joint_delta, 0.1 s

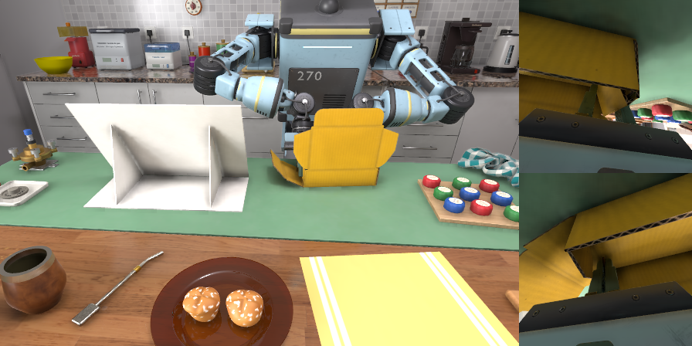R joints 104 29 -104 113 39 -75 93, 505 -87 23, 51 3 -86, -5 100 1, 2. L joints 81 32 -85 122 16 -94 89, 483 110 32, 65 7 -76, -8 100 1, 30. Torso joints 400. Base. Camera 1360 -161 442, -89 -6 -44, -7 100 0

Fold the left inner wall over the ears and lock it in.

R499499501499498500503502 L500500500498500497499499 B500500500
